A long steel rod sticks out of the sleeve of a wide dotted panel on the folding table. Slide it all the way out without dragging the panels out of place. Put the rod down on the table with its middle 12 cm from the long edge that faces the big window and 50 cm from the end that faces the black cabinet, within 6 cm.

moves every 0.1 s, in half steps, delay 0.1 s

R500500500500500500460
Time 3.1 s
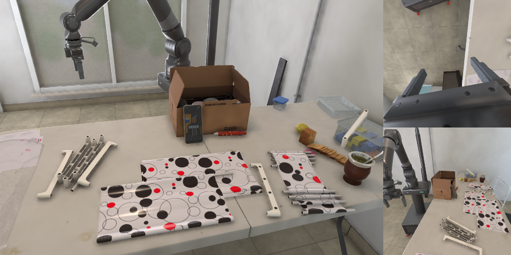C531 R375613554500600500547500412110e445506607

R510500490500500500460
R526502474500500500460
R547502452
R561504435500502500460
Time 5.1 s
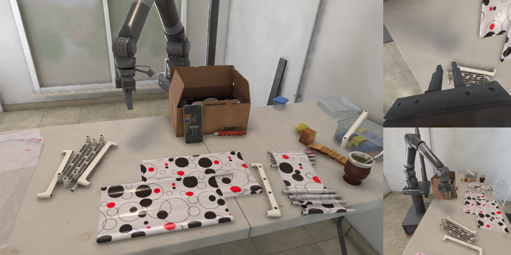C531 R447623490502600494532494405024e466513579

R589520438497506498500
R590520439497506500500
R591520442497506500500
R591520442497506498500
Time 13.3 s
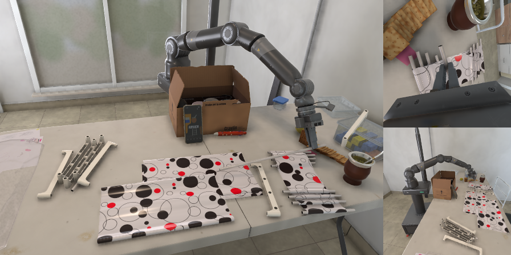C531 R622643461522584451513447416008e553563566

R396468497505500503500
R391480498506500505500
R387488496509500504500
R387490493511500505500
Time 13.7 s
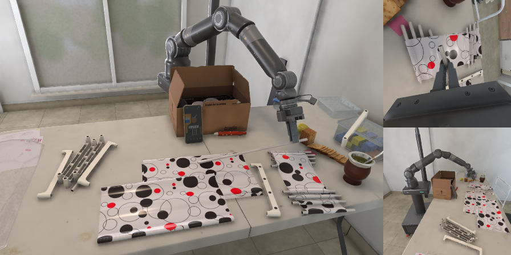C531 R598637460520586454515451414008e539544566

R389492494513500507500
R389494497513500507500
R387496496513500507500
R386498497513500507500e431478483
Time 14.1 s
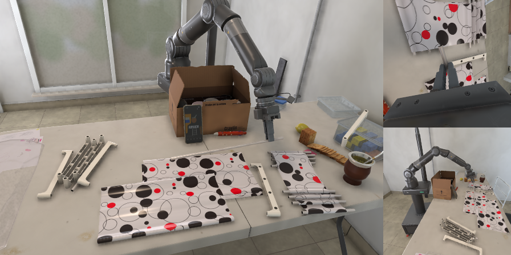C531 R577636459517590461516458411008e529539563

R386496497514498508500
R385498499515498506500
R388498501515500506500
R387498503514500508500
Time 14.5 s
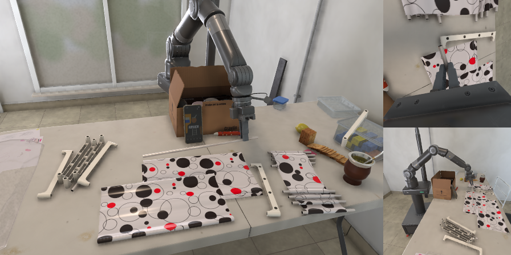C531 R550636459513595471519469407008e512534560

R389500504516500509500
R386500504516500509500
R387500507515500506500
R387498513514500505500
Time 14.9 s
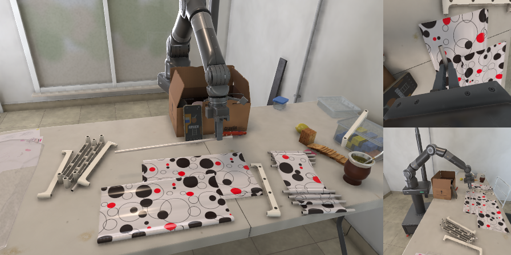C531 R526636460508598482521481404008e501533558

R388500516513498507500
R390500517514498508500
R387502520513500507500
R389500524511500505500
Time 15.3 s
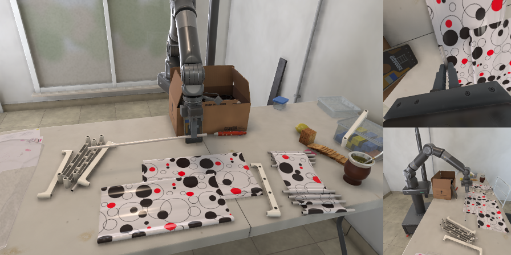C531 R506636463504599491522490403008e494532557

R390500530508500506500
R392502533508500506500
R395502540508500503500
R397502544508500503500
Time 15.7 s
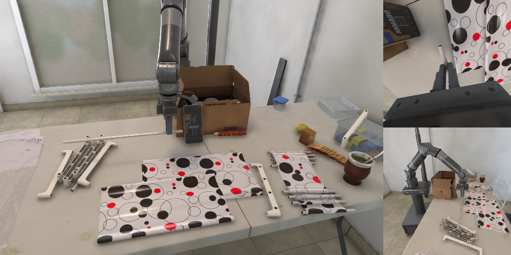C531 R483636469501600497523496403008e484530559

R401502552
R406504558
R412506567502500501500
R421508576
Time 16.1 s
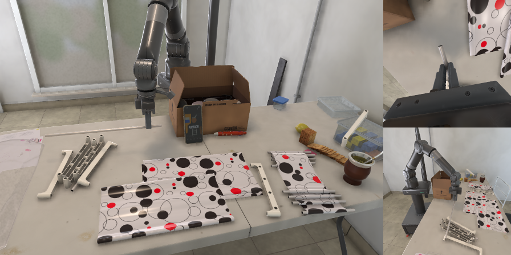C531 R462637481500600499523499403008e475525564

R432512584
R446518592
R466530596
R484542594
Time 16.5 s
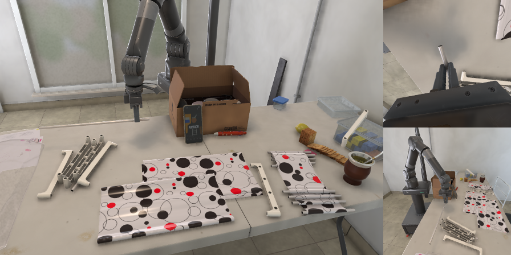C531 R448642502500600499523499403008e468516575

R504560580
R516570560
R518566537
R512552518
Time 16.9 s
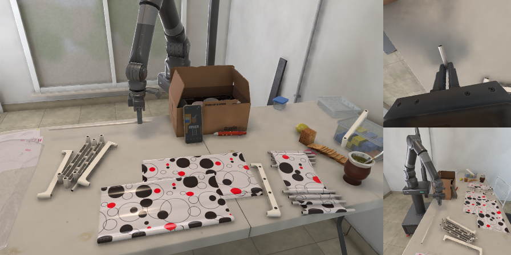C531 R450655515500600500523500403008e467517574

R508538506
R505528503
R502518501
R500514500
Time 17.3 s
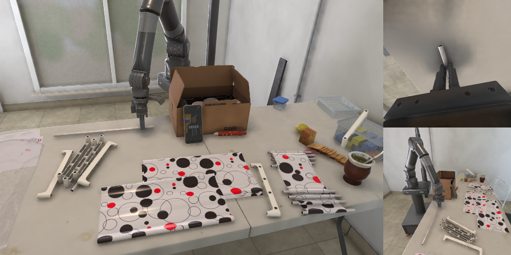C531 R452661516500600500523500403008e466520571

hold
hold
R502500501500500500518
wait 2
R500498500
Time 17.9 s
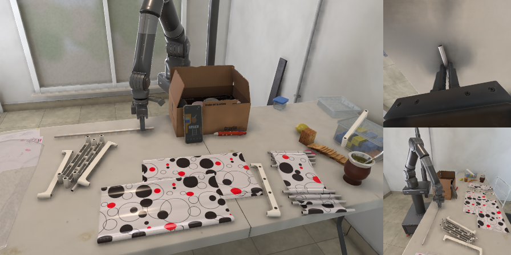C531 R452662516500600500523500403008e467520570

hold
hold
hold
hold
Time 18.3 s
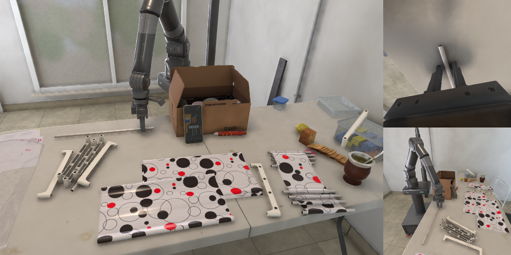C531 R452662516500600500523500403026e467520571

R498484499500500500540
R494462498500500500540
R485438497500500500540
R478422496500500500540
R475420494500500500540
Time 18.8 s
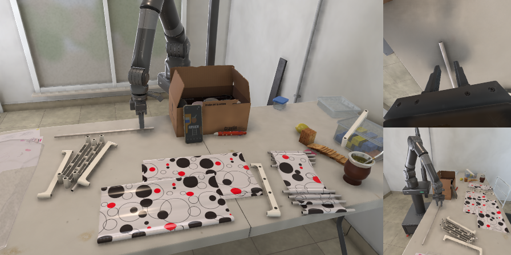C531 R450655515500600500523500403038e467517575

R475428494500500500540
R479448495500500500540
R487468498500500500540
R494486498500500500536
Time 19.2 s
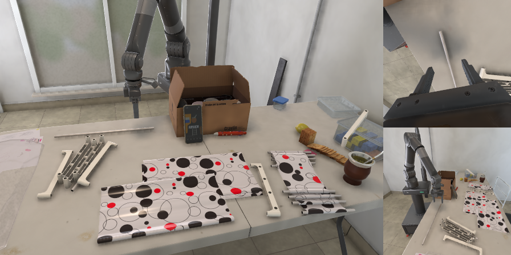C531 R445640514500600499523499403074e467511583

hold
hold
hold
hold
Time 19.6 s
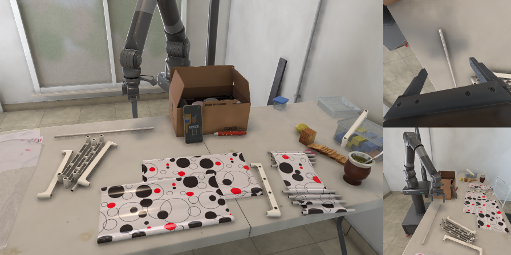C531 R444638514500600499523499403110e467510584

hold
hold
hold
hold
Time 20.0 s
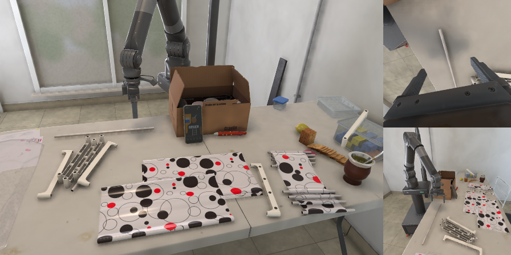C531 R444639514500600499523499403110e467510584

hold
hold
hold
hold
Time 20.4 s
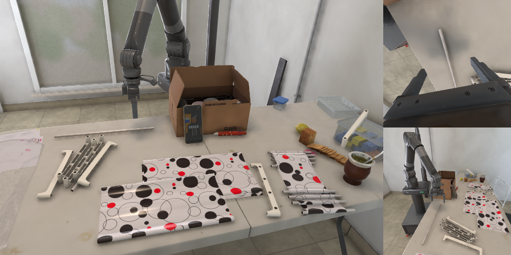C531 R444639514500600499523499403110e467510584

done
